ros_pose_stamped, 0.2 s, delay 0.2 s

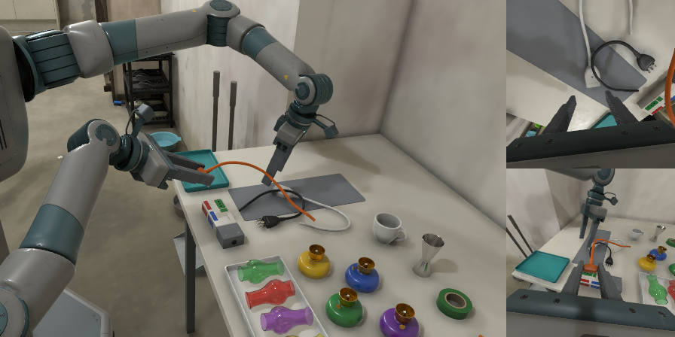R 435 309 140, 33 79 -51, 89 -44 -11, 34. L 499 538 52, -28 -3 -96, 10 -100 0, 72. Camera 901 -348 648, -40 76 -52, 86 50 8
right_pose: {position: {x: 0.4353, y: 0.3089, z: 0.1395}, orientation: {x: -0.753, y: -0.432, z: -0.393, w: 0.301}}
right_gripper: {position: 0.0337}
left_pose: {position: {x: 0.4994, y: 0.5375, z: 0.0517}, orientation: {x: 0.989, y: 0.049, z: -0.140, w: 0.006}}
left_gripper: {position: 0.0715}

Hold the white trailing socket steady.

right_pose: {position: {x: 0.4352, y: 0.3090, z: 0.1396}, orientation: {x: -0.753, y: -0.432, z: -0.394, w: 0.301}}
right_gripper: {position: 0.0002}
left_pose: {position: {x: 0.4937, y: 0.5316, z: 0.0195}, orientation: {x: 0.989, y: 0.052, z: -0.138, w: 0.005}}
